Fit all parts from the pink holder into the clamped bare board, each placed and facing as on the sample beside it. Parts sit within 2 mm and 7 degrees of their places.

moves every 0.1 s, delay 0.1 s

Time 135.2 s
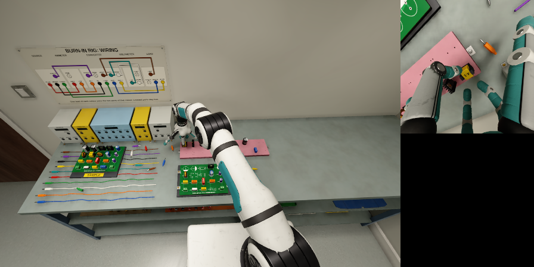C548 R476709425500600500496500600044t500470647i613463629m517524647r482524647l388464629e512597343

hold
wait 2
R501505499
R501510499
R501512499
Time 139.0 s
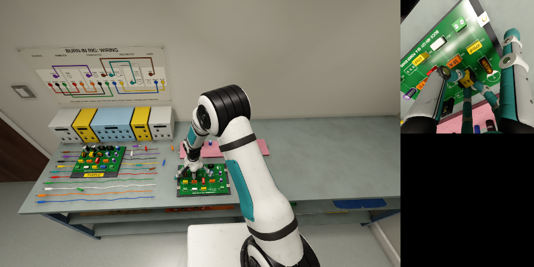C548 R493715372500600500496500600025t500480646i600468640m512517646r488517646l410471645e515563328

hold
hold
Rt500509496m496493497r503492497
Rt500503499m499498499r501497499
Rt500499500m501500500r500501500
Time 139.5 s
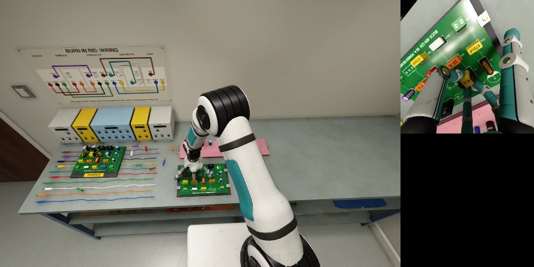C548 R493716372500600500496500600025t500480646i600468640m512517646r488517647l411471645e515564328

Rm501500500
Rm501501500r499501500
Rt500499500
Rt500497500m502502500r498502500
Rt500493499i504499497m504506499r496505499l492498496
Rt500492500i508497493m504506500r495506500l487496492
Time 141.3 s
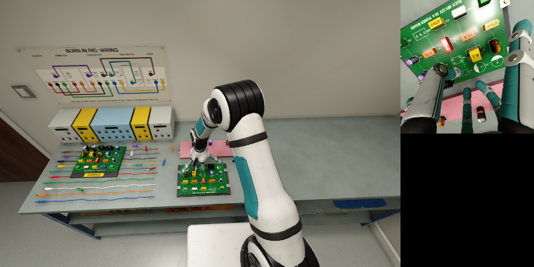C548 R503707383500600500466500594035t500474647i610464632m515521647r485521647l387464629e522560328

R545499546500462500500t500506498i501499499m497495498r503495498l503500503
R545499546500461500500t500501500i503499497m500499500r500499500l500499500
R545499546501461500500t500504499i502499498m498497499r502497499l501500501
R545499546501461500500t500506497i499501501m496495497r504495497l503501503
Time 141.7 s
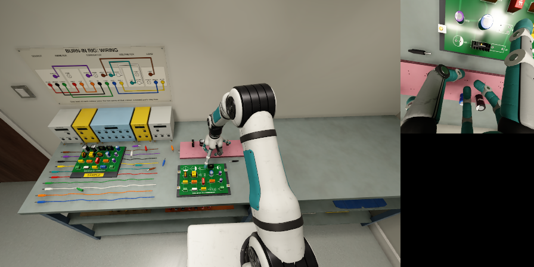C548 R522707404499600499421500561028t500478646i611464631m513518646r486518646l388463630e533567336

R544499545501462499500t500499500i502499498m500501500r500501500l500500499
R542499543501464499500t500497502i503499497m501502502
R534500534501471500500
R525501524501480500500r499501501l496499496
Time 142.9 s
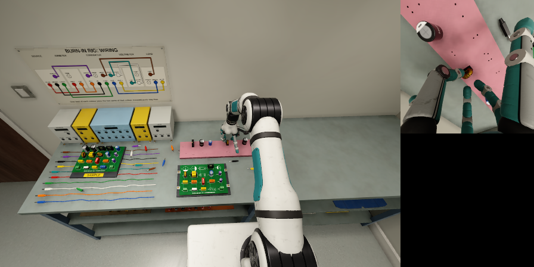C548 R546709428500600500400500496029t500477647i611464631m513519647r487518647l391465633e546584347

hold
R500499499500500500500
R501500499
R501506499
R501513499
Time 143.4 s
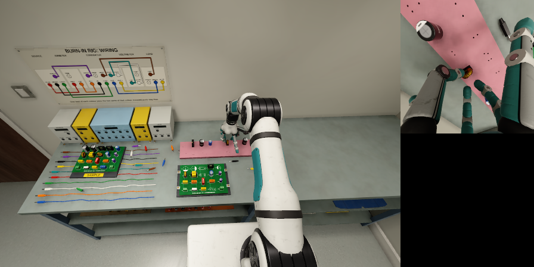C548 R545709428500600500400500496029t500477647i611464631m513519647r487518647l391465633e546585347

R500514499
R500512499t500502500m498498500r501499500
R501508499t500506500m496495500r503496500
R501505498
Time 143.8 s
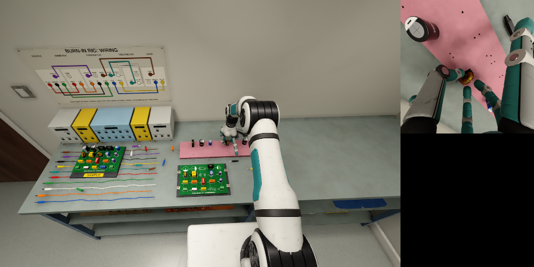C548 R545715428500600500400500496029t500478647i611464631m513518647r487518647l391465633e546589348

R501501499t500506500m496495499r503496500
Rt500506500m496494499r503496500
Rt500506500r503496500
R501497499t500506500m497495500r503496500
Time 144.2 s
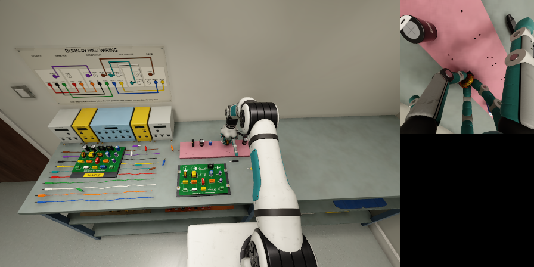C548 R545717428500600500400500496016t500485647i611464631m509513647r490514647l391465633e546590348

R501491499t500501499m500500499r503495499
R500484499t500505497i501500499m498496498r502497498
R498476495500497500500t500509494i499500501m495493495r504494496l499499499
R494470489500492500500t500514492i496501504m493490494r505492494l502501502
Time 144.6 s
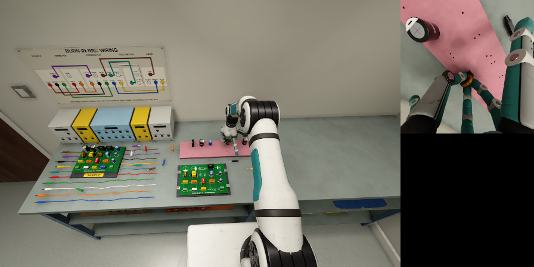C548 R545713428500600500400500496012t500486648i611464631m508511647r492511647l391465633e546587347

R484471477500482500500t500514492i494502505r506492494l505502504
R475477463500472500500i493503506m494490494l506502505
R468486454500464500500i494502505m495490494r505492495l506502504
R464494449500460500500i494502505l506502504
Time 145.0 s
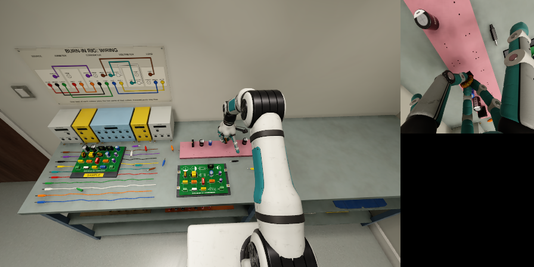C548 R539702418500600500405500470009t500488647i606466636m507511647r493511646l395466636e542572341

R463499447499458500500i496501503
R464500447499458500500l506502504
R464502447499458500500
R464505448500459500500l505502503
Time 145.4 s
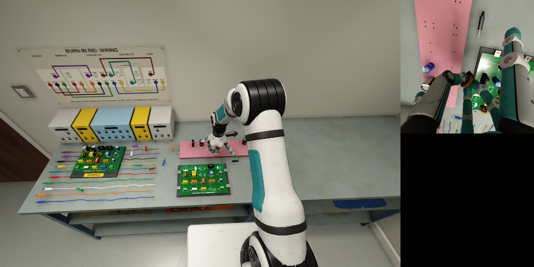C548 R522701396500600500440501420009t500488647i601467640m507511647r493511646l401468640e534560332

R467512452500462501500
R472517459499467501500
R482519473499478500500m495489494l502500501
R491518485500489500500
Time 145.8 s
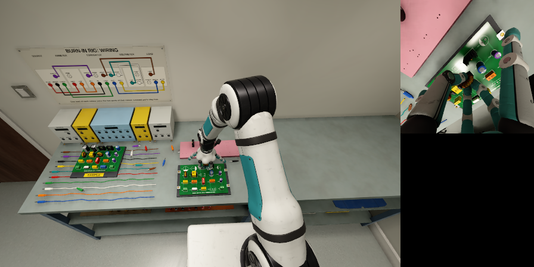C548 R508706376500600500494500400009t500488647i600467640m507511647r493511646l406470643e525556326

R497514493500496501500
R501508498
R502503500
R501501499500500500500
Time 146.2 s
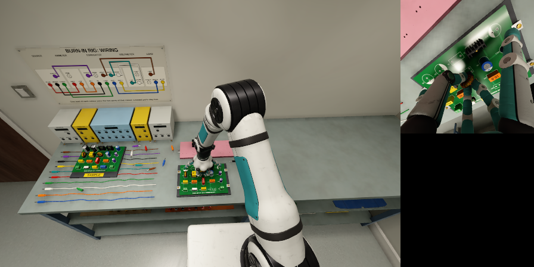C548 R505713372500600500504500400009t500488647i600467640m507510647r493511646l407470644e522559328

hold
Ri499500500m495489493r504491495l501500500
hold
R502501499
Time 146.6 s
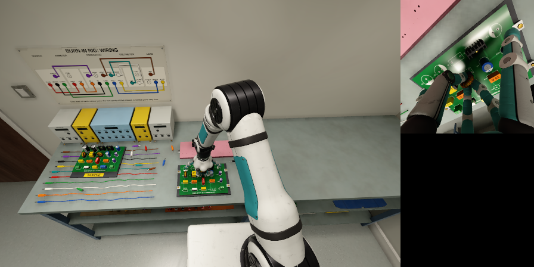C548 R505713372500600500504500400009t500488647i600468640m507510647r493511646l408470644e522560328

R502504499501500501500i497501502m496489494r504491495l502501501
R502505499i495502503
R501505499
R501504499
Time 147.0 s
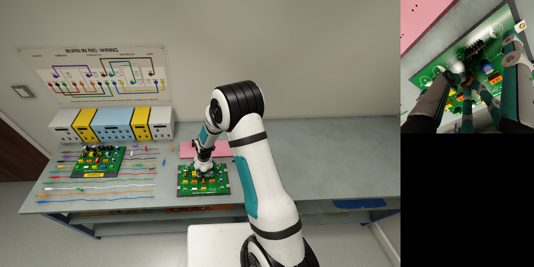C548 R505715372499600501504501400009t500488647i597468642m507510647r493511646l410470645e522561329

R501504499i497501501r503491495
hold
Ri497501501m496489493
Ri497501501
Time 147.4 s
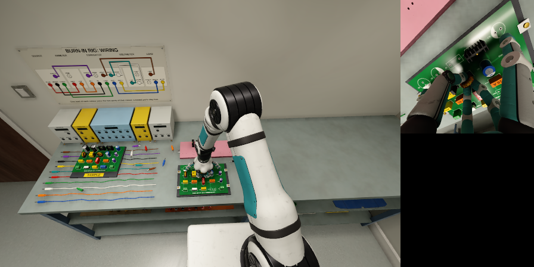C548 R505717372499600501504501400009t500488647i592470644m507510647r492511646l410471645e522562330

hold
Rt500510495m497491496r503493497
Rt500503499i501500500m499497499r501498499
Rt500499500m500500501r500501500
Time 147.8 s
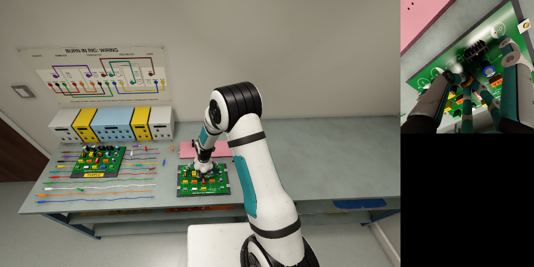C548 R505717372499600501504501400009t500488647i589471645m507510646r492511646l410471645e522562330

Rm500501500r499501500
Rt500499499m501501499
Rr499501499
Rt500497499m502502499r498502499
Rt500493500i507497496m505505500r496505500l492498496
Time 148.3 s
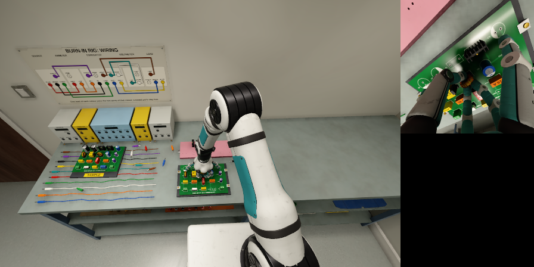C548 R505717372499600501504501400013t500485647i591471644m508512646r492512646l410471645e522562330

Rt500492500i513496492m505506501r495506501l487496492
Ri517494489m504505501l486495491
Ri514496490l487496491
Ri510497492m501501500r499501500l489496491
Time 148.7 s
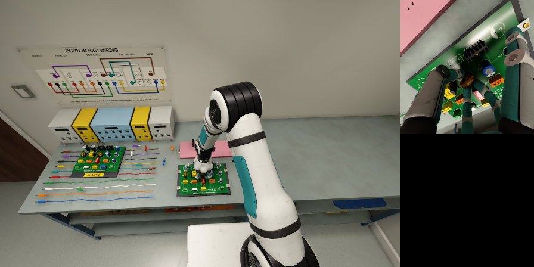C548 R505717372499600501504501400028t500477647i605466636m513518647r487518647l398467638e522562330

R501498499l491497493
R501492499
R501485500l497499497
R501477503
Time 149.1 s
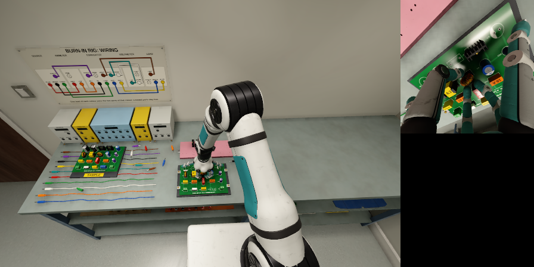C548 R505715372499600501504501400029t500477647i609465633m513518647r487518647l388463630e522561329

R501471510t500499500i504499496m501502500r499501500
R500473526t500497500m503503500r498503500
R499480543499500500500
R499490555m502502500
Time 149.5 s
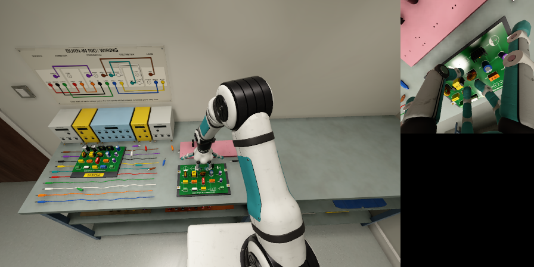C548 R505704381499600501504501400033t500475647i609465633m514520647r486520647l388463629e524556326

R500497561t500499500
R499499562500500499500
R499499561
R499501556
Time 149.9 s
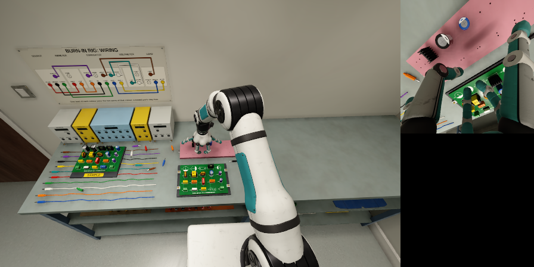C548 R504702407500600499504499400036t500474647i609465633m516521647r485521647l388463629e525567335

R500503548
R501506532
R501508517
R500506506
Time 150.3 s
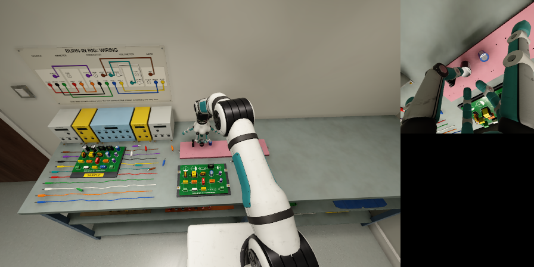C548 R504705425500600499504499400036t500474647i609465633m516521647r485521647l388463629e526583343

R500503501
R500501499
hold
hold
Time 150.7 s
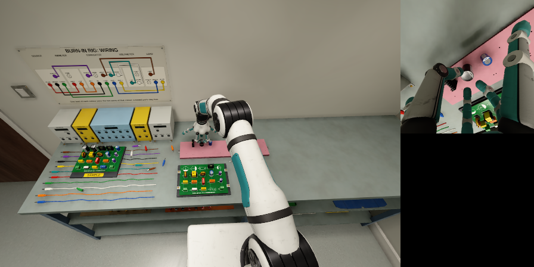C548 R504707426500600500504500400036t500474647i609465633m516521647r485521647l388463629e525586345

hold
R501508499
R501516499
R501516499
R501511499t500502500i504498496m498498500r501498500
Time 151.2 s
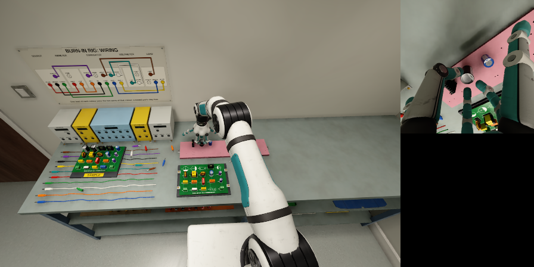C548 R504711426500600500504500400036t500474647i609465633m516521647r485521647l388463629e525589346

R501507499t500505500m497496500r503496500
R501504498t500505500m497496500r503496500
R501502499t500505500i503499497m497496500r503496500
R501500499t500505500m496495500r503496500
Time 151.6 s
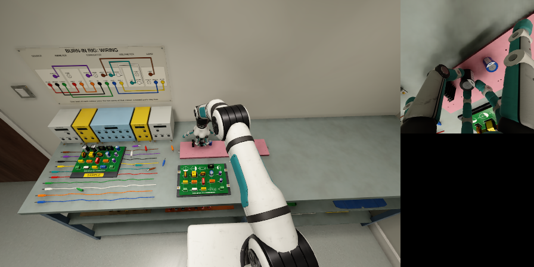C548 R504715426500600500504500400029t500478647i610464632m514518647r487519647l388463629e525592346

Rt500501499m499499499r501499499
R501498499t500506497i501500499m497496497r503496497l502501502
R501494499t500510494i498501501m495493495r505493495l504501504
R501488498t500513493i495502504m493491494r507491494l506502505
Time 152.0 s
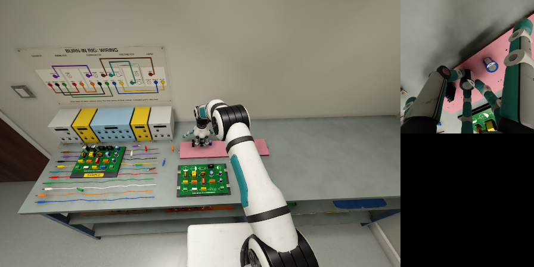C548 R504715426500600500504500400027t500479647i610464632m513517647r487517647l388463629e525592346

R499482495500504501500t500512494i494502505r506492495l506502505
R496480490500510500500i496501503r506491495l506502505
R489485477500522500500i498501502m494491495l506502505
R482492464500535500500l506502504
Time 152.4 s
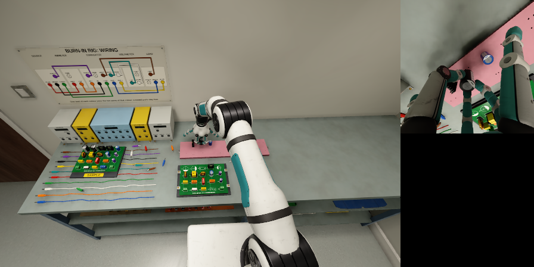C548 R503709424500600500497500400025t500480646i602467639m512517646r488517646l394466635e525586344

R479496458500542500500i499500500l506502504
R478498457500543500500l506502504
R478499456500544500500i498500501l507502504
R478499456499545500500i495501503l507502504
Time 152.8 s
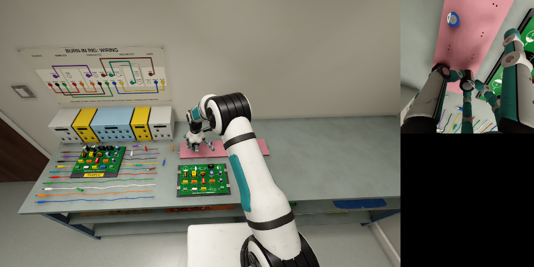C548 R494707408500600501443501418025t500480646i599468640m512517646r488517646l401468640e520574337

R479499456499544501500i494502503l506502503
R479502457500543500500i496502502l506502503
R481505462500538500500i497501502
R488507476500525500500i496501502r506492495
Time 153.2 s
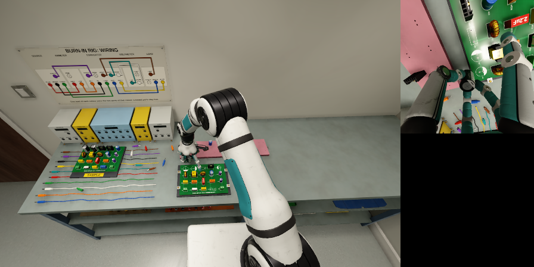C548 R484707389500600500404500471025t500480646i594469643m512517646r488517646l408470644e514566330

R495508488499513501500
R499506495499505501500i498501501
R501503498i499501500r506492496
hold
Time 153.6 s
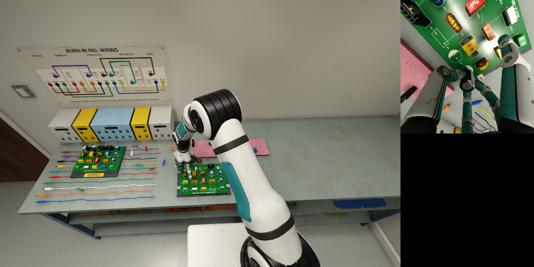C548 R480711382500600500400500496025t500480646i590470645m512517646r488517646l411471645e511566328

hold
R501502500500499500500i499500500
R501506500
R501507499
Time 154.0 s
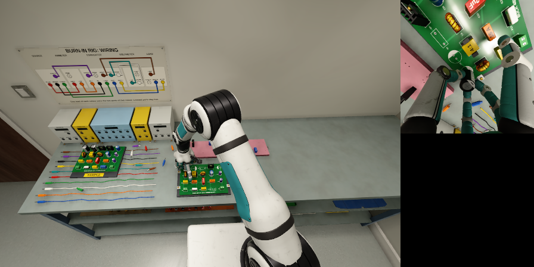C548 R480712382500600500400500495025t500480646i590471645m512517646r488517646l411471645e511567329

R501505499
R501504499
R501503499
hold
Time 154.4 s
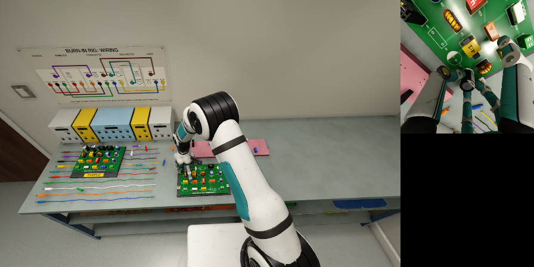C548 R480715382500600500400500495025t500480646i589471645m512517646r488517646l411471645e510569330

hold
Rt500509496m495493497r505494497
Rt500503499m498498499r502498499
Rt500499500m500501500r499500500
hold
Rt500499500m501501500r499501500
hold
Rt500497500i502499499m502502500r498503500l498500499
Rt500495499m502503499r498504499
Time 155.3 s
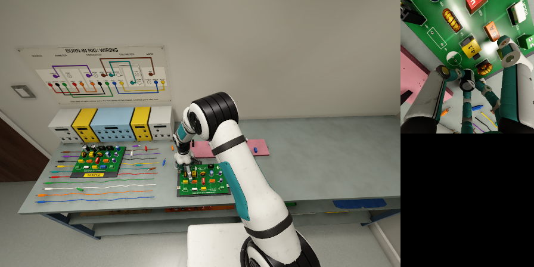C548 R480715382500600500400500495029t500478647i589471645m513518647r487518647l411471645e510570330

Rt500496500i503499499r498503500l497499499
Rt500498500i511497494m501502500l489496494
R501498499i513496492l487495492
R501494499i513496492l484495489
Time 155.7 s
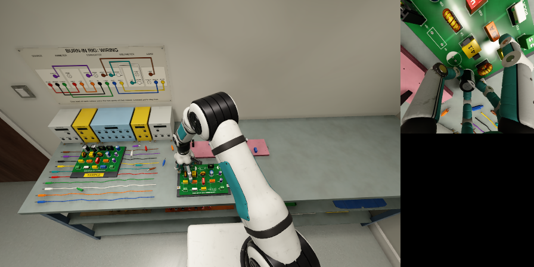C548 R480715382500600500400500495036t500474646i593470643m515521646r485521646l407470643e510570330

R501488499i511496492l488496491
R502483500i509497493l490497492
R503481502500502500500t500502500i508497493m499499500r501498500l494498495
R510486510500511500500t500501500m500499500r500499500
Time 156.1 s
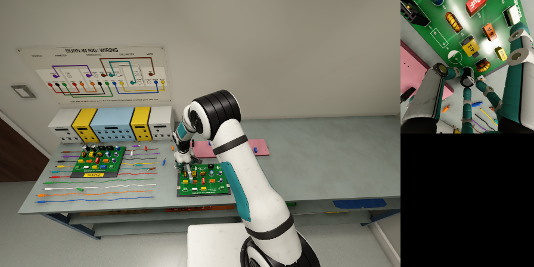C548 R481711382500600500400500495037t500474647i607465634m515522647r485521647l391464632e511567329

R519493521500522500500t500504499i502500499m498497499r502497499l500500499
R531497535500536500500t500501500i501500499m499499500r501499500l500500499
R540498545500546500500l499500499
R544499550501551500500t500504498i498500502m497497498r503496498l501500501
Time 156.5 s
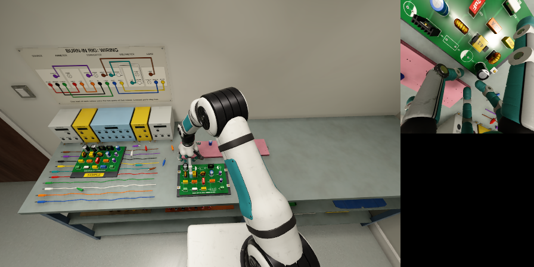C548 R488707392500600500404500528032t500477646i612464630m514520646r486519646l389464630e516567332

R544499551501553500500t500501500i501500499m500499500r501499500l499500500
R544499550500552500500t500502499i500499500m499499499r501498499
R542499548500550500500t500504498i498501502m498497498r502497498l503501503
R534500538501540500500t500499501i501500499m500500501r500500501l500500499
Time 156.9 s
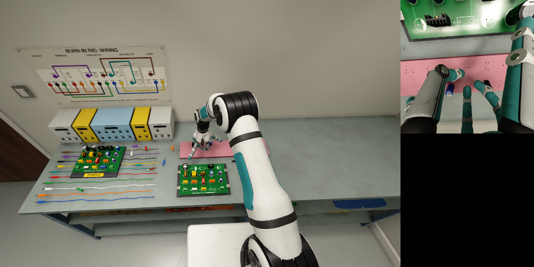C548 R507707414500600499452500587028t500478646i612464630m513518646r487518646l387463629e527576341

R524500526501528499500t500500501m500500501r501500500l500500499
R513502513501515499500t500503499i499500500m499498499r502498499l501500501
R505503504501506500500t500499501i501499499m500500501r499501501l498499499
R501502500
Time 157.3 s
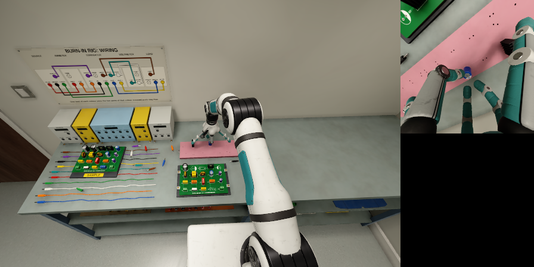C548 R518708426500600500495500600026t500479646i612464630m513518646r488517646l388464630e532584345

R501501499
R501501499l499500499
hold
hold
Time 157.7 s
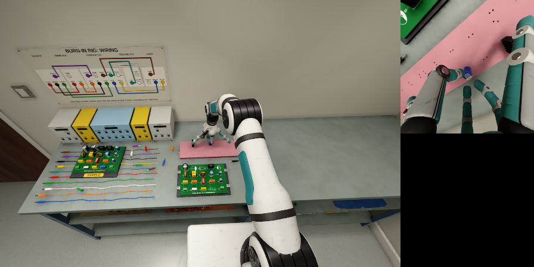C548 R518709427500600500496500600028t500478647i613463629m513518647r487518647l389464631e532585346

hold
R500507499
R501515499
R501517499
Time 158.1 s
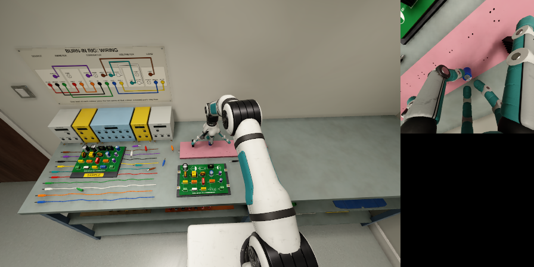C548 R518712427500600500496500600028t500478647i613463629m513518647r487518647l389464631e532586346

R501511499t500502500m499498500r501498500
R501507498t500505500m497495500r503496500
R501504499t500505500
Rt500505500m496495500r504496500
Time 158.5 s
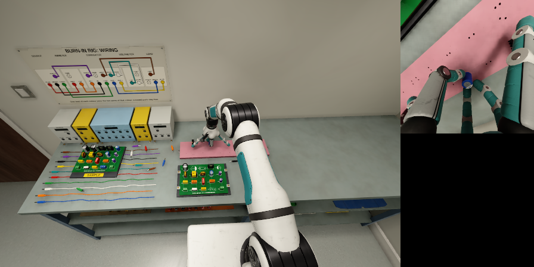C548 R518717427500600500496500600023t500481647i613463629m512516647r488516647l389464631e532590347

Rt500505500m496495500r504495500
Rt500502499m498498499r502498499
R501498499t500507496i499501501m496495496r504495496l501500500
R501493499t500511493i495502504m494492493r506492494l504501503
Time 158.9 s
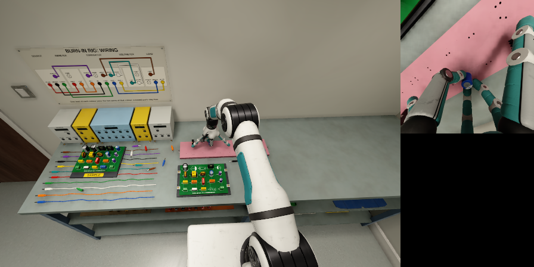C548 R518717427500600500496500600018t500482648i613463629m510514648r490514648l389464631e532591348

R501485498500499500500t500513492i493503506m493491493r506491493l506502505
R502477495500496500500t500512493r506491494l506502505
R503473490500491500500i494502505l504501503
R507475478500478500500t500511494i494502505
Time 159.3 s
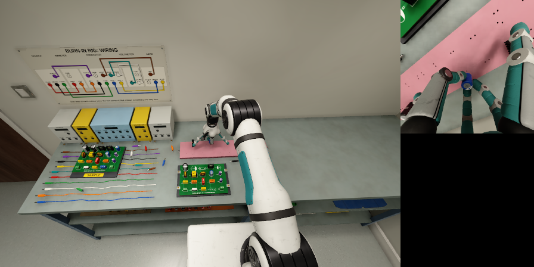C548 R518710425500600500491500600017t500484646i606466635m510513646r490514646l398467638e532586346

R510482465500464500500i494502504l502501501
R512490457500456500500i494502504
R513496453499452500500i494502504
R513500452499450500500i493502504m494491495
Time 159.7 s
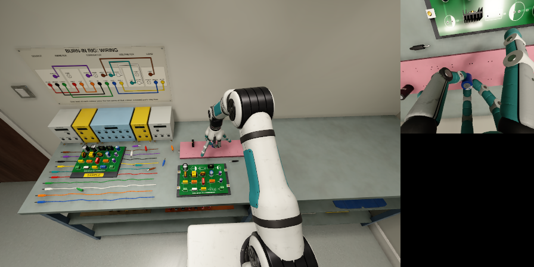C548 R522704410500600501440499580017t500484646i599468640m510513646r490513646l404469642e534571339

R513502453500449500500
R512507455500452500500
R511512458499457499500i497501501
R509515470499469499500i497501501
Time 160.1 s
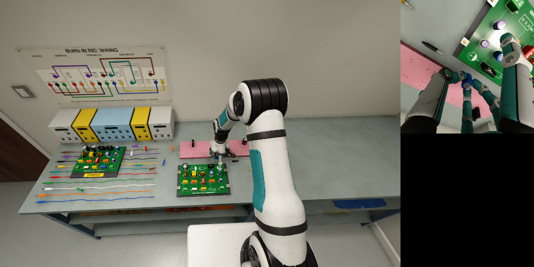C548 R527706391500600500402500520017t500484646i593470643m510513647r490513646l405469643e536561333

R505516484500483500500
R503513493500493500500i498501501m494491494
R502508498
R501504499
